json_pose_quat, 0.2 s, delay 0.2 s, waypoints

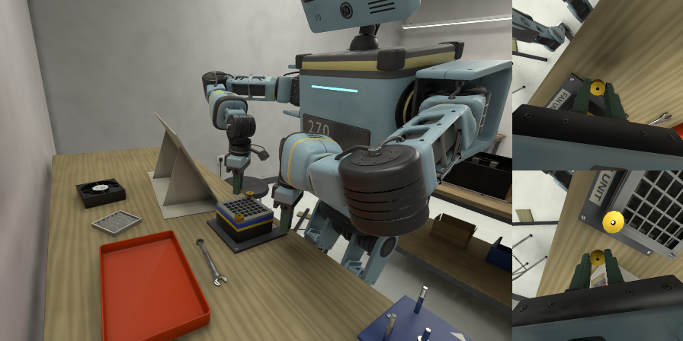R 293 -168 81, -1 0 -100, 66 75 0, 22. L 247 53 60, 0 1 -100, 80 60 1, 22. Base. Camera 621 542 432, -45 -82 -34, -89 46 8
{"right": {"position": [0.293, -0.168, 0.081], "rotation": [0.003, -0.353, -0.936, 0.000], "gripper": 0.022}, "left": {"position": [0.247, 0.053, 0.060], "rotation": [0.001, -0.445, -0.896, -0.004], "gripper": 0.022}, "base": [0.000, 0.000, 0.000]}

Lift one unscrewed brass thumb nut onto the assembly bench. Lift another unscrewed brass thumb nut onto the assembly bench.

{"right": {"position": [0.278, -0.178, 0.030], "rotation": [0.001, -0.658, -0.753, -0.002], "gripper": 0.017}, "left": {"position": [0.245, 0.060, 0.020], "rotation": [0.000, -0.678, -0.735, -0.004], "gripper": 0.017}}
